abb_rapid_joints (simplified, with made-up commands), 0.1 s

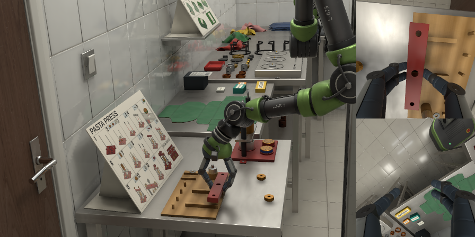R joints 88 9 117 -20 -91 -153, 62 -678 1111, 0 0 -100, 51 86 0, 64, tips 0 -41 145, 12 40 147, -12 40 147. L joints -17 -28 103 -24 -39 -152, 321 192 831, 0 11 -99, 100 -1 0, 25, tips 0 20 144, 12 -22 146, -12 -22 146. Torso joints 787. Base. Camera 37 1556 1522, 26 -91 -32, -96 -26 -7
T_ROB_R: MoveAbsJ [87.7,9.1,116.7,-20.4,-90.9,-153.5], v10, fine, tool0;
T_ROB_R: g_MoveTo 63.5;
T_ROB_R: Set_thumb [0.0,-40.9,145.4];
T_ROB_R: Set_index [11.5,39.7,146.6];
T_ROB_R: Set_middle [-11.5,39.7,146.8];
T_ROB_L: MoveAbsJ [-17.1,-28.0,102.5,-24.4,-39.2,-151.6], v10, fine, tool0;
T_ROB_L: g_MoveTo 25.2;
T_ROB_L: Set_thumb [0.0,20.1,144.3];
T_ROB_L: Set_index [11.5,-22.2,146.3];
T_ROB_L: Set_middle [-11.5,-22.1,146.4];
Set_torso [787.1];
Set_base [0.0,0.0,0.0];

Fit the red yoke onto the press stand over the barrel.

T_ROB_R: MoveAbsJ [87.7,9.1,116.7,-20.4,-90.8,-153.5], v10, fine, tool0;
T_ROB_R: g_MoveTo 63.6;
T_ROB_R: Set_thumb [0.0,-41.0,145.5];
T_ROB_R: Set_index [11.5,40.3,146.7];
T_ROB_R: Set_middle [-11.5,40.2,146.8];
T_ROB_L: MoveAbsJ [-26.7,-27.1,108.7,-27.9,-50.4,-143.7], v400, fine, tool0;
T_ROB_L: g_MoveTo 10.6;
T_ROB_L: Set_thumb [0.0,-11.6,127.0];
T_ROB_L: Set_index [11.5,6.1,133.9];
T_ROB_L: Set_middle [-11.5,6.2,134.0];
Set_base [-0.2,0.0,0.0];
